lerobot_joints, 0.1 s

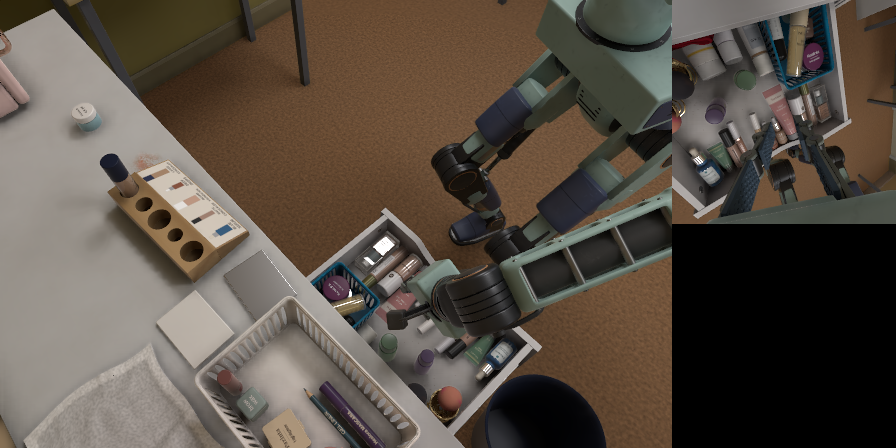R joints -72 90 -67 80 -119 -69 -11, 490 221 135, -2 -39 -92, 25 -89 37, 33. Torso joints 299. Base. Camera 717 458 921, -17 -47 -86, -92 38 -3
{"j1.pos": -72.2, "j2.pos": 89.7, "j3.pos": -67.4, "j4.pos": 79.5, "j5.pos": -119.4, "j6.pos": -68.6, "j7.pos": -11.2, "grip.pos": 24, "t1.pos": 299.1, "forward.pos": 0.0, "left.pos": 0.0, "turn_left.pos": 0.0}

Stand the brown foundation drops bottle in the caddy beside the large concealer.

{"j1.pos": -67.9, "j2.pos": 94.9, "j3.pos": -65.0, "j4.pos": 68.2, "j5.pos": -121.2, "j6.pos": -73.8, "j7.pos": -5.2, "grip.pos": 24, "t1.pos": 299.1, "forward.pos": 0.0, "left.pos": 0.0, "turn_left.pos": 0.0}
